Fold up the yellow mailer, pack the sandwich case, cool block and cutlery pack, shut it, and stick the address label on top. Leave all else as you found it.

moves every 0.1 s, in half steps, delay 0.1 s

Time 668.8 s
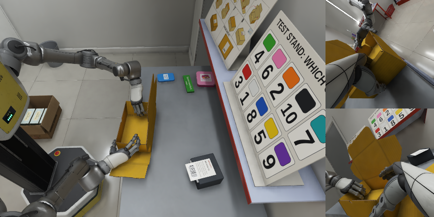C551 R454711373511529595596471497101t509491633i525608635m508609635r494611629e400649266 L470724429534594494510503599032t516462634i525412636m506416635r488419631e386694502

Lt503470485i499516497
Rt500505501i500498501m498500500 Lt501478489i499512497m500507498r500505499
Rt500501500i500502500m499500500r497503501 Lt499486494i499512497m500507498
Rr497504501 Lt499486493i499513497m500508498
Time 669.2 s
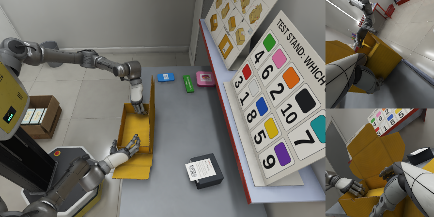C551 R454712373511529595596472497099t509493634i525608636m507609635r493607630e400649266 L470725430533594494509503600004t520445627i524425634m506425633r488422630e386694502

Rr496504501 Lt499485493r500503500
Lt499484492i499513497m500508498r500503500
R498498500500500500500 Lt498483492m500508498
Rr495500501 Lt498483491i499514496m500509497r500503500
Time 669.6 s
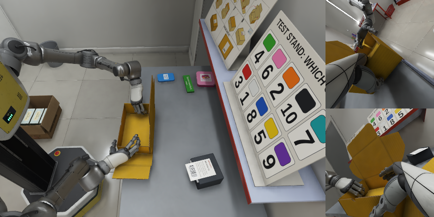C551 R454712373511530595596471497101t509493634i525610635m507610635r492612631e400649266 L470724429533594494510503599003t520446629i524426634m507426634r488426630e386694502

Rr494499501 Lt498483492
Rr494498501 Lt498483492m499510497r501504499
Lt497483492
Lt497482491i499515496
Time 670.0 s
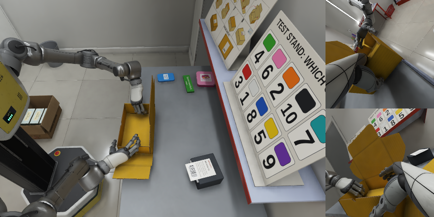C551 R454712373512530595596471497101t509493634i525610635m506609635r489612631e400649266 L470724429533594494510503599003t520446630i524426634m506427634r489427631e386694502

R500506500501500504500r496497501 Lt497482491m500511496r500504499
R500508500502500507500 L498498501t497482491
R500508500 Lt496482491
Rr496498500 Lt496482491
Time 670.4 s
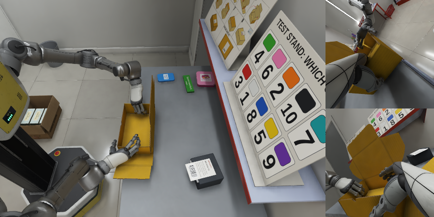C551 R454712373511529595596472497101t509493634i525610635m506609635r488610632e400649266 L470724429533594494510503599003t520446630i525426634m506427634r489427631e386694502

Lt496482491i499516495m500511495
R498498500500500500500 Lt495482491r500504499
Lt495483491m500512495
Rr497501500 Lt495483491
Rr498501500 Lt494483491
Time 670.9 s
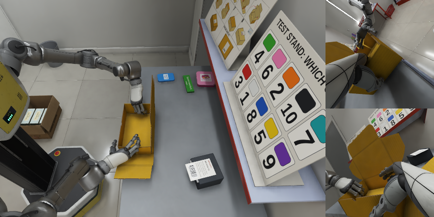C551 R455712373512530595596471497101t509493634i525610635m506609635r487608632e400649266 L470724429533594494510503599003t519446630i525426634m507427634r489427631e386694502

Rr499501499 Lt494483492
R498502500r499501499 L498498500t494483492r500504499
R498504500503500505500 Lt494483492
R498504500r499502500 L498496500t494483491
R499504498501500504500 Lt494482491m499512495
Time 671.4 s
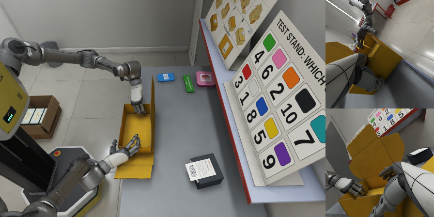C551 R454712373511529595596472497101t509493634i525610635m506609635r488610631e400649266 L470724429533594494509503600003t519446631i525426634m507427634r489428631e386694502

Lt494482491r500505499
Rr498500500 Lt494482491
Lt494482491
Lt494482491r500505498
Lt494482491m500513494
Rr497500501 L498498500t494482491
L498496500t494482491
Lt494482491
Rr496499500 L498498500t494482491
